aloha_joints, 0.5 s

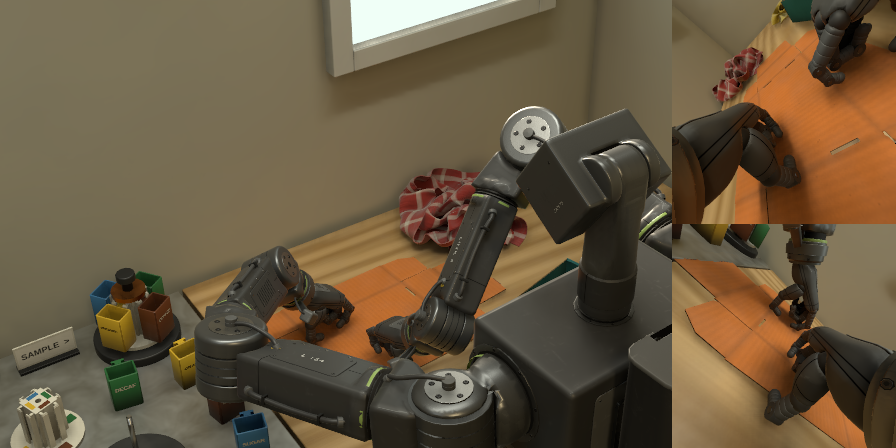R joints 107 0 -129 117 45 -75 134, 439 38 6, 17 0 -99, 99 0 17, 32, tips 13 7 92, 13 68 91, 5 37 62, -8 34 56, -18 33 50. L joints 86 31 -104 76 120 -46 -52, 564 67 -1, 1 -1 -100, -14 99 -1, 17, tips 14 -19 90, 14 -60 91, 5 -37 62, -8 -34 56, -18 -33 50. Torso joints 622. Base. Camera -640 782 1186, 70 -43 -57, -55 -83 -5
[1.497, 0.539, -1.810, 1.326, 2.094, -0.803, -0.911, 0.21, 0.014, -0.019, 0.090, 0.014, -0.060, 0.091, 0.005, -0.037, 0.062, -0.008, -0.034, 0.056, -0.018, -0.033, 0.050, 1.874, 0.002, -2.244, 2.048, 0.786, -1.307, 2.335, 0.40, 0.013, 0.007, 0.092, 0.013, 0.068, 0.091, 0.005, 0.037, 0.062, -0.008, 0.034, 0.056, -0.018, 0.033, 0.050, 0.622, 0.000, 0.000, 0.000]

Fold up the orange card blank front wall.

[1.474, 0.525, -1.813, 1.301, 2.095, -0.800, -0.928, 0.37, 0.016, -0.013, 0.094, 0.011, -0.073, 0.096, 0.005, -0.036, 0.062, -0.008, -0.034, 0.056, -0.018, -0.033, 0.050, 1.949, 0.039, -2.211, 2.027, 0.854, -1.258, 2.255, 0.22, 0.013, 0.015, 0.089, 0.013, 0.068, 0.091, 0.005, 0.037, 0.062, -0.008, 0.034, 0.055, -0.018, 0.033, 0.050, 0.622, 0.000, 0.000, 0.000]
